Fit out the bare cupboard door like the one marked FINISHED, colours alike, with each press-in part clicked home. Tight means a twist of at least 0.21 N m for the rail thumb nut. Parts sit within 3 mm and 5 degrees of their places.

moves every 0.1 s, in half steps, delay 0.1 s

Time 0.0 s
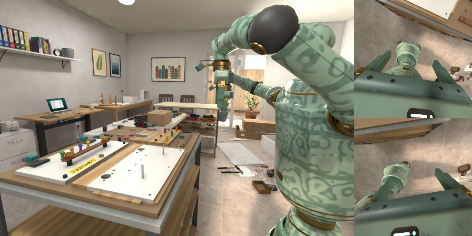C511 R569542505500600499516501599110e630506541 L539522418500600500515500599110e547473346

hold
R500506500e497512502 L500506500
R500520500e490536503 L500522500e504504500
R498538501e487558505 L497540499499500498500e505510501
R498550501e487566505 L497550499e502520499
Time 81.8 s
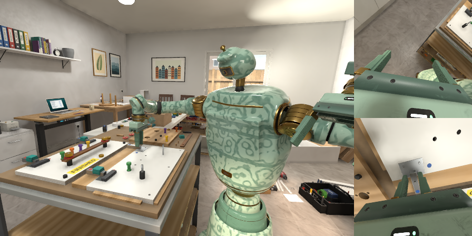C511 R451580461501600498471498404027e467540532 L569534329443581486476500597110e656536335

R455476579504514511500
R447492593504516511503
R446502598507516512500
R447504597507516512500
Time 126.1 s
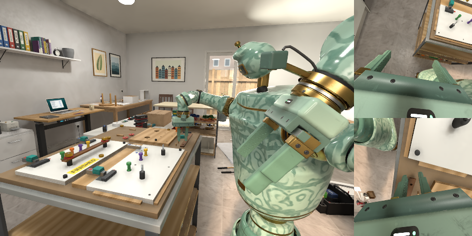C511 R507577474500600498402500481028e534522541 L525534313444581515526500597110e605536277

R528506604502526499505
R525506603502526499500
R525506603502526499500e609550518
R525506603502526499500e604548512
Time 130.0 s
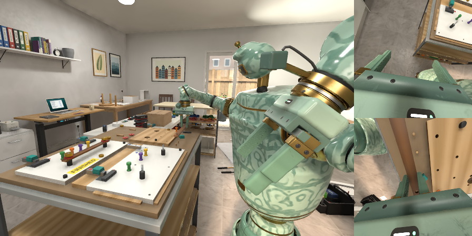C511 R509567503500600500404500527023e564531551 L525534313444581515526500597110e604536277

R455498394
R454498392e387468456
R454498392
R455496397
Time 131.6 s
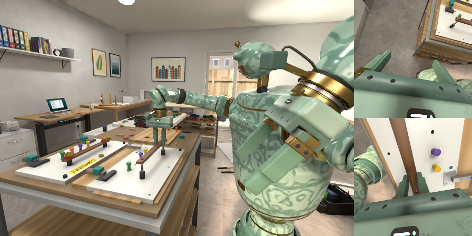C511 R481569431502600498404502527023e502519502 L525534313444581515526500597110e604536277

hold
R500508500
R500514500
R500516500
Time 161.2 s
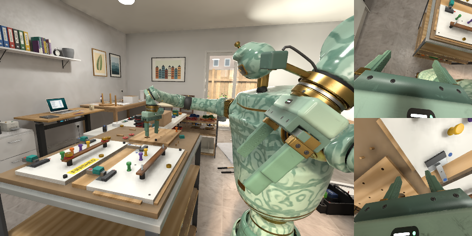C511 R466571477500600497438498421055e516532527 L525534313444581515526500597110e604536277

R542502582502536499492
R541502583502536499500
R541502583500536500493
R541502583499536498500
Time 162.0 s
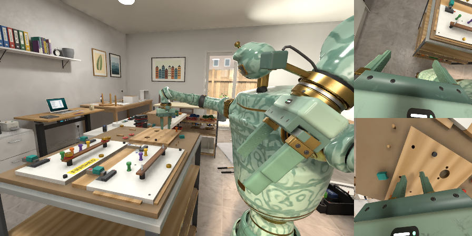C511 R482572512499600498407499464035e544531546 L525534313444581515526500597110e604536277

R540502581500536500500
R540502581500536500500
R540500581502536499500
R540500581502536499500
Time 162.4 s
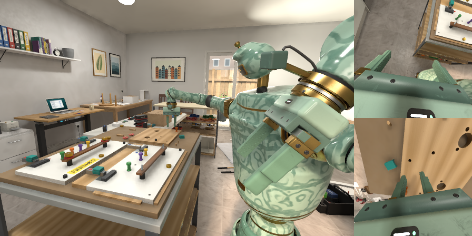C511 R490572530499600498401499489035e558530550 L525534313444581515526500597110e604536277

R540502581500536500500
R534502568500530500500
R526502550500522500500
R513500527502512499500
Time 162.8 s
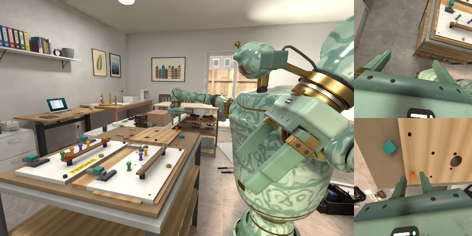C511 R497573545499600498401499513035e569529552 L525534313444581515526500597110e604536277

hold
hold
R502500499500500500500
R502502499
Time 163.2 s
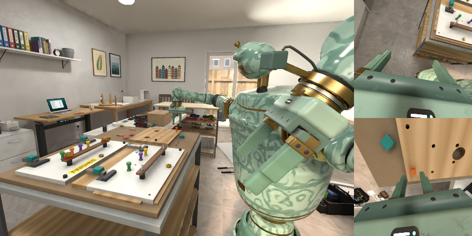C511 R498573547499600499401499516035e571529552 L525534313444581515526500597110e604536277

R499518498
R499536498
R499544498
R500542500
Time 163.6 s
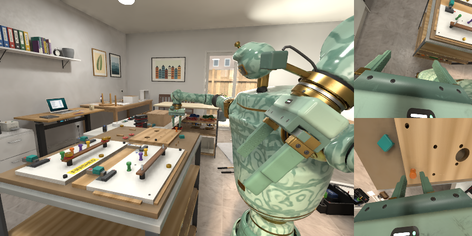C511 R497578547499600499401499516035e571529552 L525534313444581515526500597110e604536277

R500528500
R500514500
hold
hold
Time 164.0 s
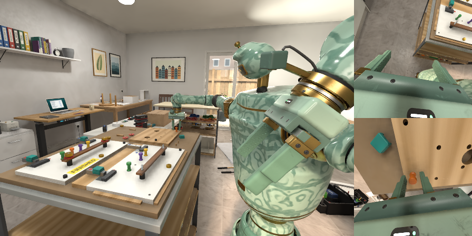C511 R497583547499600499401499517035e571530552 L525534313444581515526500597110e604536277

hold
R502500499500500500465
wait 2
R501498502
hold
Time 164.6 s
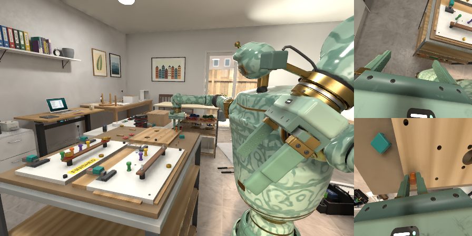C511 R497583547499600499401499516017e571530552 L525534313444581515526500597110e604536277

hold
hold
R500472500
R499446494e496502500
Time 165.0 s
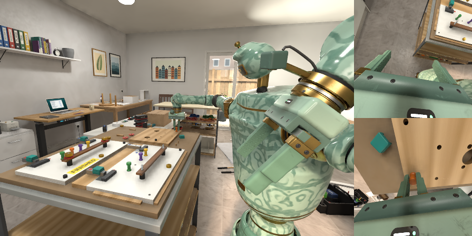C511 R497583547499600499401499517017e571530552 L525534313444581515526500597110e604536277

R491438468e481504499
R480448442
R470464416
R465480400
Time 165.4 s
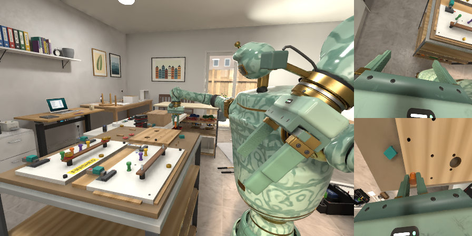C511 R495571539499600499401499516017e568530552 L525534313444581515526500597110e604536277

R464490394
R466492393498500501500
R465492391
R465492391
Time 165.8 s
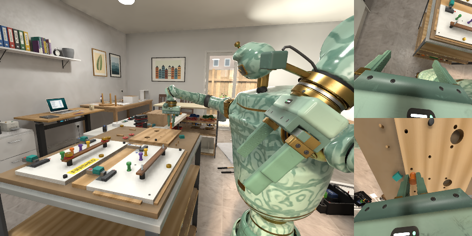C511 R488569516499600499401500516017e554530550 L525534313444581515526500597110e604536277

R464492394e417496467
R464492394e415494461
R464492394e416490454
R464494394
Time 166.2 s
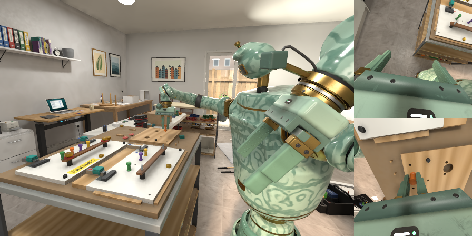C511 R481568493500600498401500516017e537530543 L525534313444581515526500597110e604536277

R464490394
R466492393
R464492394
R464492394
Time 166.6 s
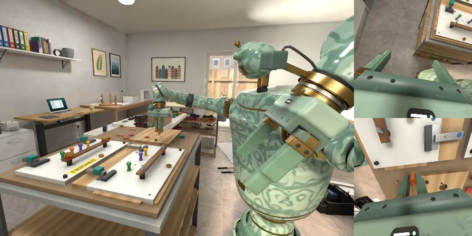C511 R474566470501600498401501516017e519528530 L525534313444581515526500597110e604536277

R464492394
R463492392
R463490392
R464492394
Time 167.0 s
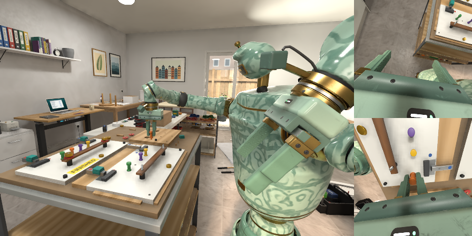C511 R467565448501600498401502516017e506525512 L525534313444581515526500597110e604536277

R463498395
R463506395
R465528403
R470548416
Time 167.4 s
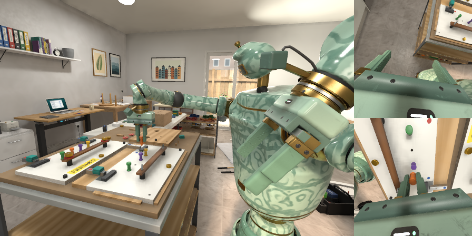C511 R460566425502600498401502516017e498523490 L525534313444581515526500597110e604536277

R480560445
R490558474
R496538493
hold
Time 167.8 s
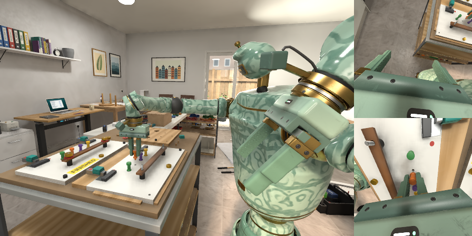C511 R457577415502600497401502517017e496530477 L525534313444581515526500597110e604536277

hold
R501500502
R501502502
R501510502
R501516502499500498500
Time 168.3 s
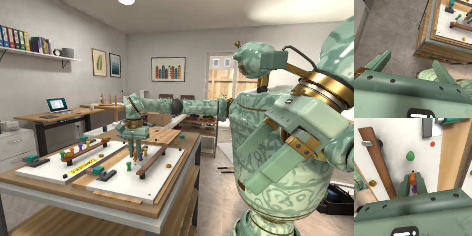C511 R457578415502600497401502516017e496532477 L525534313444581515526500597110e605536277

R501518502
R501514502
R501512502
R501508502
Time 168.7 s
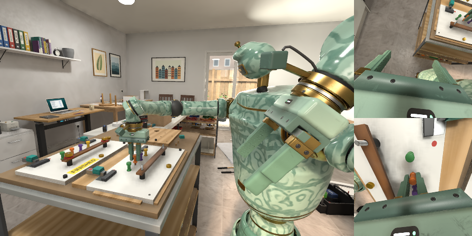C511 R457582415502600497401503517017e496534478 L525534313444581515526500597110e604536277

R501506502
hold
R501506502
hold
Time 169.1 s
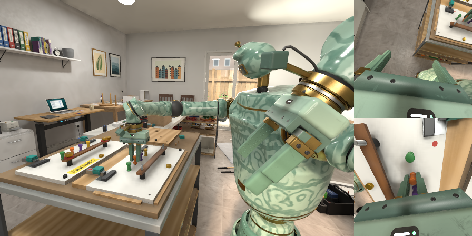C511 R457582415502600496401503517017e496534478 L525534313444581515526500597110e605536277

R501506502
R501516502e499514498
R501526502e501524497
R501532502
R501536502
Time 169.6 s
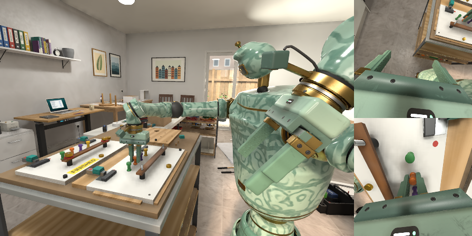C511 R457584415502600496401502517017e496536478 L526534313443581515526500597110e604536277

R501530502
hold
hold
R502512503
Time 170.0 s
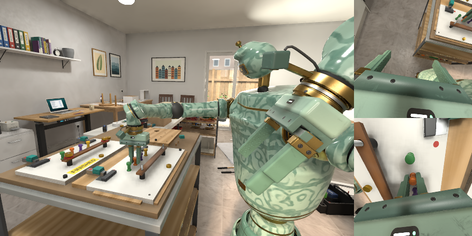C511 R457585415501600496401502517017e496537478 L526534313443581515526500597110e605536277

R502498503
R502496503
R501494502
hold
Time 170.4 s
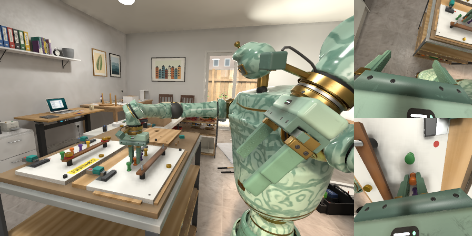C511 R457585415502600496401503517017e496537478 L525534313444581515526500597110e604536277

hold
R501494502502500499513
hold
R501496502500500500500
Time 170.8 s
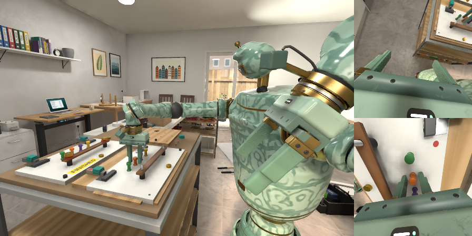C511 R457584415503600497401503517030e496536477 L525534313444581515526500597110e604536277

hold
R501496502
R503474501
R505450504500504500500
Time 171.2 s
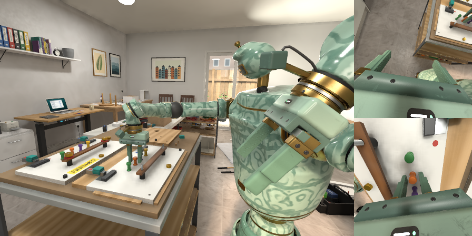C511 R457583415503600497401503517030e496536478 L525534313444581515526500597110e604536277

R514444524500512500500
R525454552500520500500
R539474579500524500500
R548492595500528500503
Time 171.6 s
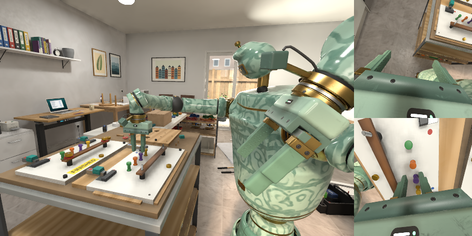C511 R460573422502600497404502526030e496529484 L525534313444581516526500597110e605536277

R551504600502530499500
R553508604501532497500
R552508602501532497500
R553508604499530498504
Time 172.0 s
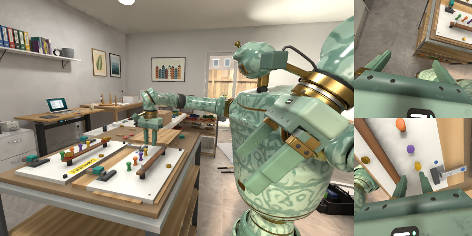C511 R470573443501600497411502546033e503527506 L525534313444581516526500597110e605536277

R553510604499530498500
R552510602501530497503
R551508600502530499500
R553508604502532499500
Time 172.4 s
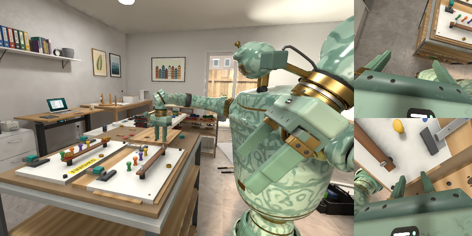C511 R479575464501600497423502564040e516527526 L525534313444581516526500597110e605536277

R553508604502532499500
R552508602501530497500
R553508604502530499500
R553508604502530499503
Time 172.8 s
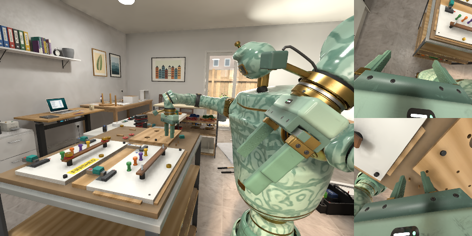C511 R489576486500600498439502579040e534528541 L525534313444581516526500597110e605536277

R552508602500532500500
R552508602500532500500
R552510602502530499500
R551510600501528497500
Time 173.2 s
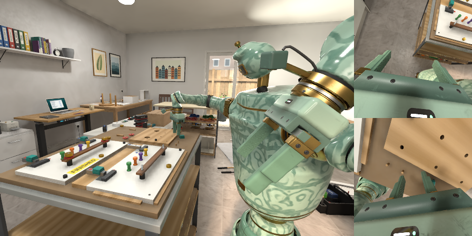C511 R499578507499600498458501591043e557531550 L525534313444581515526500597110e605536277

R541512583501524497500
R530514561502520499500
R516510532
hold
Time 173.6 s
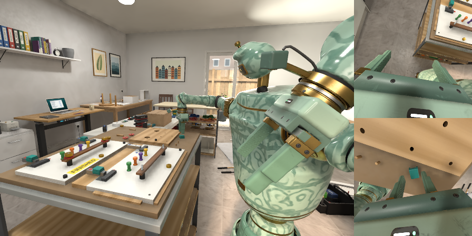C511 R507580523499600499474501596043e574531552 L525534313444581515526500597110e605536277

hold
R500498500500500500500
R500502500
R500514500
R501530497
